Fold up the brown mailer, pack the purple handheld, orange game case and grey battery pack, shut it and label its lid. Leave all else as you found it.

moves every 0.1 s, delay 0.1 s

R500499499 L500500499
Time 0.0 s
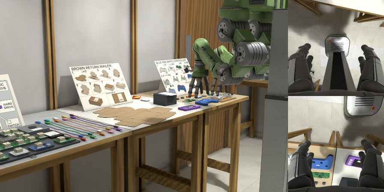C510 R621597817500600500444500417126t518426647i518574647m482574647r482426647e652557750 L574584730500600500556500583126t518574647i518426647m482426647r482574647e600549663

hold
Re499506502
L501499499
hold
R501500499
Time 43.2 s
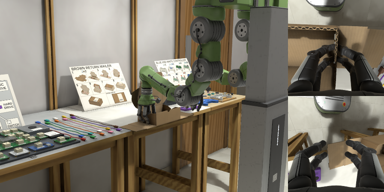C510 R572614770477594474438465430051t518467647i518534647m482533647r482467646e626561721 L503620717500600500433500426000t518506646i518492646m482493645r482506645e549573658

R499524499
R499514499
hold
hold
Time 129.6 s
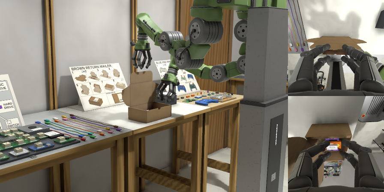C510 R528597765468588465573500431029t518477647i518523647m482522647r482478647e605557735 L497550763498600502568500573030t518523647i518477647m482477647r482523647e533512697

R500499499 L500499498
L500499497
hold
R500500499
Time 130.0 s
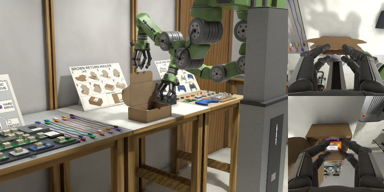C510 R528597765468588465573500431029t518477647i518523647m482522647r482478647e605557735 L496550763498600502568500573030t518523647i518477647m482477647r482523647e533512697

R500500499
hold
R501501498500499500500 L500506498501500501500
R501505496 L500518496502500502500
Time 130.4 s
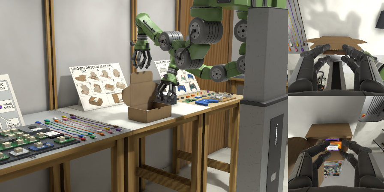C510 R528597765468588465573500432029t518477647i518523647m482522647r482478647e605557735 L496551763497600502568500573030t518523647i518477647m482477647r482523647e533512697

R500508495 L500529495504500505500
R500508496 L500535497507500507500
R501505498 L500533499509500510500
R501504499 L500524499511500513500
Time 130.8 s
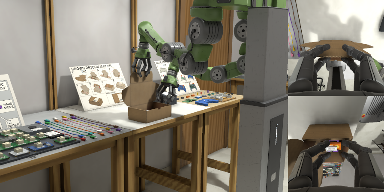C510 R528600764468588465573500432029t518477647i518523647m482522647r482478647e605558735 L496563762490599510568500573030t518523647i518477647m482477647r482523647e536526693

L501514499513500514500
R501503499500500499500 L502506498514500514500
L503502497513500515500
L503501496513500515500
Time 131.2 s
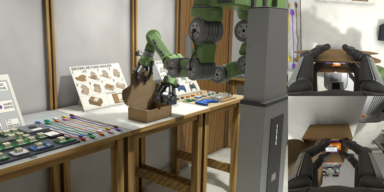C510 R528600764468588465573500432029t518477647i518523646m482522647r482478647e605558735 L496568762470591528568500573030t518523647i518477647m482477647r482523647e543544684

L503501496513500515500
L504502497513500515500
L503502497513500515500
L503502497514500515500
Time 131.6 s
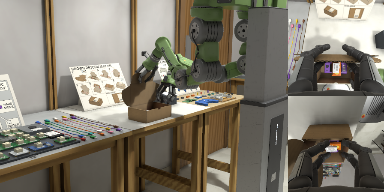C510 R528600764468588465573500432029t518477647i518523646m482522647r482478647e605558735 L497568761452576544568500573030t518523647i518477647m482477646r482523646e551557672

L503503497514500515500t501500499
L503503497514500515500
Rt500499500i500501501 L502504497514500515500r500501500
L502504497514500515500
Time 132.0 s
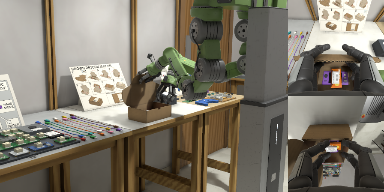C510 R528600764468588465573500432029t518477647i518523646m482522647r482478647e605558735 L498569760439554557568500573030t519523646i518477647m482477646r482523646e558567660

L502504497513500515500
L502505498514500515500t499500501
Ri500502501 L501505498514500516500m500499501r500500501
L501505498514500516500
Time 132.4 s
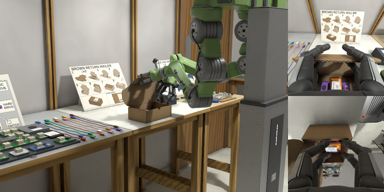C510 R528600764468588465573500432029t518477646i518522646m482522647r482478647e605558735 L499569759430528566568500573030t519523647i518477647m482477646r482523646e562574648

L501505499514499515500
L500505499514500515500
Ri500503501 L500505499514500515500i500499500m500499500
L500505499513500515500
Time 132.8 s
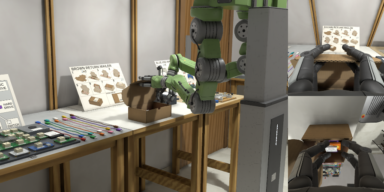C510 R528600764468588465573500432029t518477646i518522646m482522647r482478647e605558735 L499571758427499568568500573030t518523647i518478647m482477647r482523647e564579642

Rt500500501 L500505500512500514500
L500504500510500511500m500500499
Ri500503501 L500501500505500505500
R501504499500500500500 L500497499497499497500t500500499i500499499r500500499
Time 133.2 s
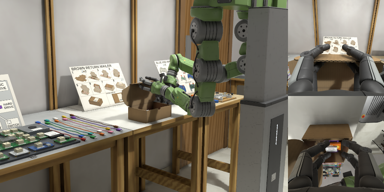C510 R528600764468588465573500432029t518477647i518523647m482522647r482478647e605557735 L500572758429477567569500573030t518523647i518477647m482477647r482523647e564583642

Rt501500500 L500494498491499490500
L501491498487499485500
Rt501499500 L502488498485500483500i500499500m500500501
Rt500499500 L503487498484501482500t500498499i500503499m500504499r500496499
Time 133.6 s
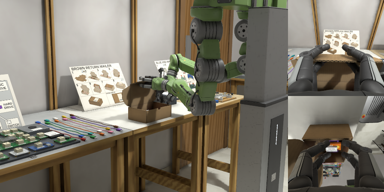C510 R528600764468588466573500432029t519478647i518523647m482522647r482478647e605558735 L500570757426499568568500574030t518523646i518477646m482477646r482523646e564581641

L505484496484500482500t500493498i500510497m500510497r500489497
L509477493483500481500t500489497i500516496m500516495r500483495
Rt500498500 L511475491482501481500
L511476490482501481500t500507502i500492503m500491503r500509503
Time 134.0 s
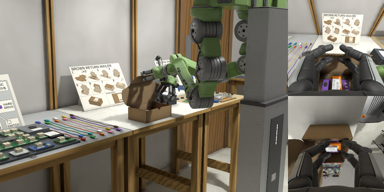C510 R528600764468588466573500432029t519477646i518523646m482522647r482478647e605558735 L503563755431535564568500573010t518514644i518488643m482489643r482511643e563574646

R502498500 L506482485486497480500i500487504
R503489501e500500500 L497488478492489477500t500508503e490475521
R510481509501500500500 L488496472496482476500r500505501
R521480521502500499500t500501501i500499500 L481501467499478475500
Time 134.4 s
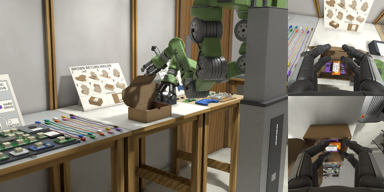C510 R529597764468588466573500432033t519476646i518525647m482522647r482478647e605558735 L504557748442564551561492579029t518523646i518478646m482478646r482522646e560564656

R531484530502500498500t500501500i500498499 L477505464501476475500
R534486534503500497500 L475506464501474475500
R525484537503500496500 L475508465500474474500
R509480539503500496500 L474508467500474474500
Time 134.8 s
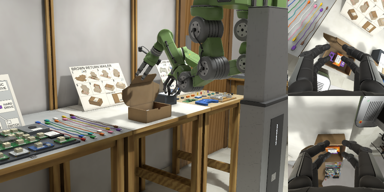C510 R541591777471590469573500432030t519477647i518523647m482523647r482477647e608553739 L495560733455582534525474593029t518523647i518477646m482477647r482523646e554557659

R490478539504499496500 L473511471501475475500
R475479534504499497500 L472513477501476475500
R469482526503500498500 L472516483501477475500
R471489517 L472518488501477475500
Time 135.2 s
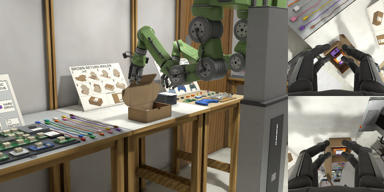C510 R536582793475593472574499432030t519477646i518523646m482523647r482477647e600543751 L484565723479595523480472594030t518523647i518477646m482477647r482523646e543550662

R481496509 L472521493501478475500
R492499503 L472522497501478475500
L472523499501478475500
Re500495499 L472523501502479476500
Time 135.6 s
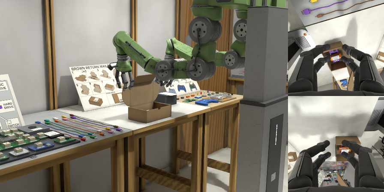C510 R529581798476593473573499432030t519477646i518523646m482523647r482477647e593538756 L473574721509597522443487581030t518523647i518477646m482477647r482523646e528545666

L475517507502484482500
L480509515501491492500
L488502515
L497500509
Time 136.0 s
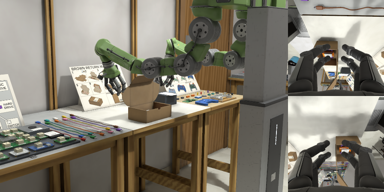C510 R529581797476593474573500432030t519477646i518523646m482523647r482477647e594537756 L463581725526593526427501568030t518523647i518477646m482477647r482523646e512542670

hold
hold
hold
R500499499 Le501484500
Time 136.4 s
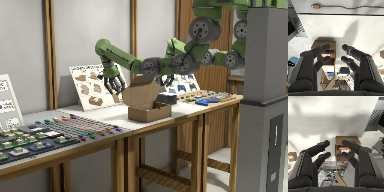C510 R529581797476593474573500432030t519477646i518523646m482523647r482477647e594537756 L463580727524593526427500568030t518523647i518477646m482477647r482523646e511542671

hold
hold
L501500499
hold
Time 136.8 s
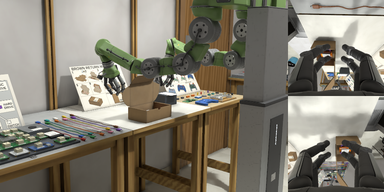C510 R529581797476593473573500432030t519477646i518523646m482523647r482477647e594537756 L463581727524593526427500568030t518523647i518477646m482477647r482523646e511543671

hold
hold
R491500488t500505500i500495500m500494500r500506500 L508499504t500494500i500504500m500505500r500495500
R482500476501500501500 L516498510
R478499472t500505500m500494500r500506500 L522499516t500494500i500504500m500505500r500495500
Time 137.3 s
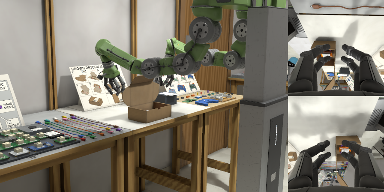C510 R527581796476593473573500432028t519478646i518522646m482521647r482479647e593537755 L464581727524593526427500568027t518521647i518478646m482478647r482522646e512543671

R480499474t500505500i500495500m500494500r500506500 L523498521t500494500i500504500m500505500r500495500
R487499484500500500500t500505500m500494500r500506500 L521499520501500500500t500494500i500504500m500505500r500495500
Rt500505500i500495500m500494499r500506499 L515499515t500494500i500504500m500505500r500495500
Rt500505500i500495500m500494499r500506499 L509499508t500494500i500504500m500505500r500495500
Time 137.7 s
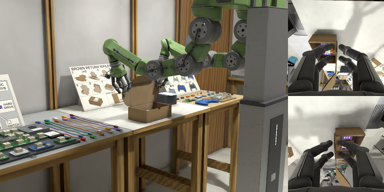C510 R519581786475593474573501432015t519485646i518516646m482514647r482486647e590539750 L472581735524593527427499568014t518513647i518483646m482485647r482515647e516546674

Rt500505500i500495500m500495500r500506500 Lt500494500i500504500m500505500r500495500
Rt500505500i500495500m500496500 Lt500495500i500505500m500505500r500495500
Rt500505500i500495500m500501500r500502500 Lt500500499i500505500m500505500r500495500
Rt500505500i500495500m500500499r500500499 Li500505500m500505500r500495500
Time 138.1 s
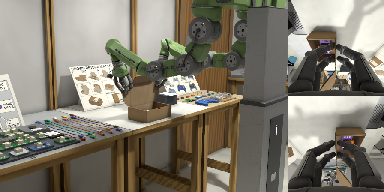C510 R519581786475593474573501432003t519491647i518510647m482509647r482492647e590539750 L474581738524593527427499568002t518506647i518488646m482490647r482509647e517546675

R501500499500501500500t500501499i500498499m500497499r500503499 L501500499500499500500t500497499i500501499m500502499r500498499
R502500498500504500500t500512493i500481490m500479490r500520490 L502500498500496500500t500484493i500516492m500518490r500482490
R503500496500509500500t500523485i500466477m500464477r500535477 L503500497500491500500t500473485i500531480m500533477r500467477
R504499495500514500500t500531478i500458467m500457466r500542466 L505499496500486500500t500468478i500541469m500542466r500459467
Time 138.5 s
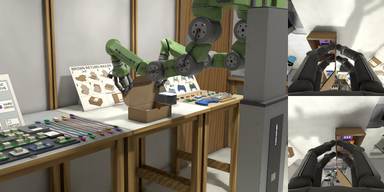C510 R519581786475593475572501430000t519493646i518508646m482508646r482494646e590540750 L475581737523593527425499566000t518505646i518491646m482492647r482507646e518547675

R505498494500517500500t500530479i500460468m500458467r500542467 L506498495500483500500t500470479r500460469
R505499494500518500500t500529480i500460469r500541468 L507498495500481500500m500542467r500461470
R505499494500519500500 L507499496500481500500
R504499494500519500500 L506499497500481499500
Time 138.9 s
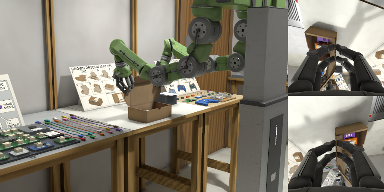C510 R520581784469593481554501416000t519495645i518507645m482507646r482495646e594546746 L476581736516593532412499547000t518504646i518492645m482493646r482505645e522553672

R503500494500519500500 L506499498500481499500
R503500494500519500500 L507499498500481500500
R503499493500519500500 L508500498501481500500
R503499493500519500500 L508499498501481500500
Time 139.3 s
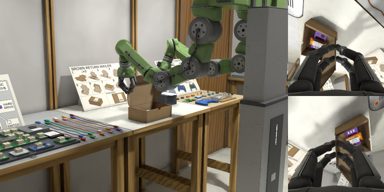C510 R521581782465593491528501404000t519495645i518507645m482507646r482495646e598551741 L478581735507593535402499521000t518504646i518492645m482493646r482505645e527558670

R502499493500519500500 L508499499500481499500
R501499493499519500500 L507499500500481499500
R500500493499519500500 L507499500500481500500
R500500493500519500500 L507499501500481500500
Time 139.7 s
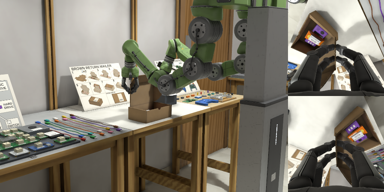C510 R522581780464593500501501400000t519495645i518507645m482507646r482495646e600555736 L481581735497593536400500493000t518504646i518492645m482493646r482505645e532562668

R500499492500519501500 L507499501501481500500
R500499492500519501500 L508499501502481501500
R501500491501519502500 L509500500502481501500
R501501491502518503500 L509500500503482502500
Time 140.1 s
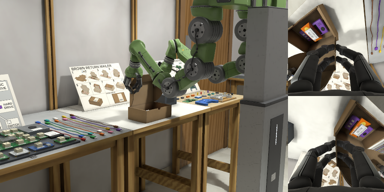C510 R522581777465593511473501404000t519495645i518507645m482507646r482495646e601558732 L483581736486593534406499466000t518504646i518492645m482493646r482505645e536566668

R502501490502518504500 L510501499504482503500
R502502490503518505500 L511502499505482503500
R503503489504517506500 L511502498506483504500
R505505489505515509500 L512504497508485506500
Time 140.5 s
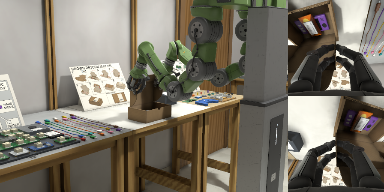C510 R522582774464590524448502414000t519495645i518507645m482507646r482495646e604562726 L487581736474590534419498442000t518504646i518492645m482493646r482505645e542570666

R506506488507514511500 L513506495511487508500
R508508488508512512500 L513507494512489509500
R508509488509509513500 L513508493512491510500
R509511489510505514500 L512510492513494512500
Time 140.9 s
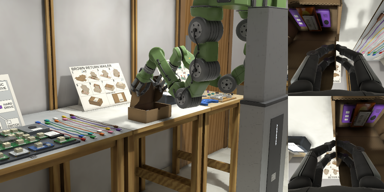C510 R524584770458581540432500427000t519495645i518507645m482507646r482495646e613569719 L491584734458582539432500427000t518504646i518492645m482493646r482505645e552577657

R511513490512502514500 L511512490514498514500
R511515490513499514500 L511514490513500515500
R511516491513498514500 L510514490513501515500
R510516493514498514500 L508515491512502515500
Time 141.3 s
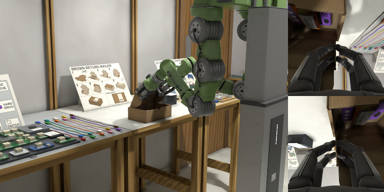C510 R527588766445564554429498430000t518495645i518507645m482507646r482495646e630576711 L495588731442564550435502424000t518504646i518492645m482493646r482505645e565582639

R510517494514498513500 L507516491512503516500
R509518495515498512500 L506516492512503517500
R508518496515497512500 L505516493511503516500
R506516496512497510500r500540469 L504514494508502513500
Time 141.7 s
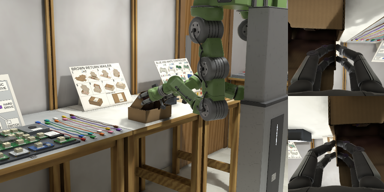C510 R531594763434540563431500428000t518495645i518507645m482507646r482495646e647578708 L498594727433541562433500426000t518504646i518492645m482493646r482505645e574581621

R505513497509498507500 L503511496506502510500
R503508499505499503500 L502506498504501506500
hold
hold
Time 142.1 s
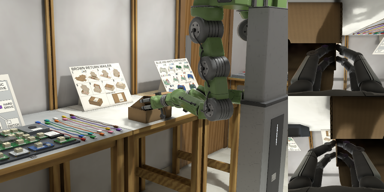C510 R532598762428525565433503425000t518495645i518507645m482507646r482495646e653579707 L499599726430525567431497428000t518503646i518492645m482493646r482505645e576580615

hold
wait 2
L500498501
hold
hold
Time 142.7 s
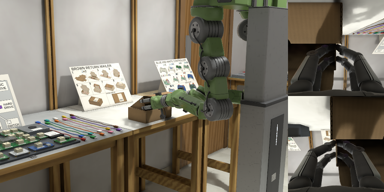C510 R532598762428524565433503425000t518495645i518507645m482507646r482495646e653579707 L499599726430525567431497428000t518503646i518492645m482493646r482505645e576580615

L500498500
hold
Lt500477486i500532479m500534477r500469480
Lt500492496i500512495m500513494r500488495
Lt500501500i500500501m500500501r500501500
Lt500501500i500499500m500499500
Lt500501499i500498499m500499499r500501499
